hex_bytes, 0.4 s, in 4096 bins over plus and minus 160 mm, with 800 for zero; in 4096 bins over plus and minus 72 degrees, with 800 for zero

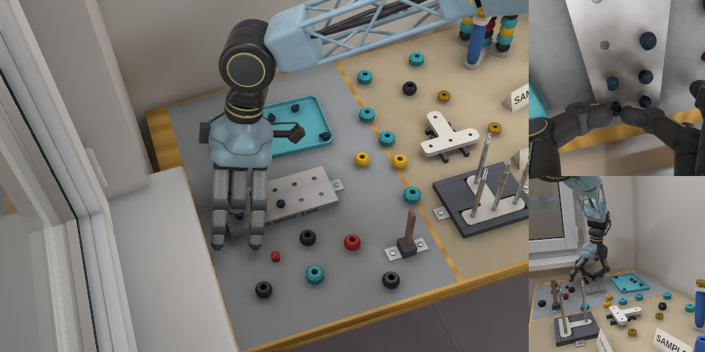R -123 908 674, -20 96 -20, 12 -17 -98, 7, tips 0 -17 158, 30 95 176, 0 14 160, -30 96 176. Base. Camera 1715, -6 78 62, 100 8 0

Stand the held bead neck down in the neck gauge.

81E7FB80F80C702805FFF800800800800800800800800800800800800800800800
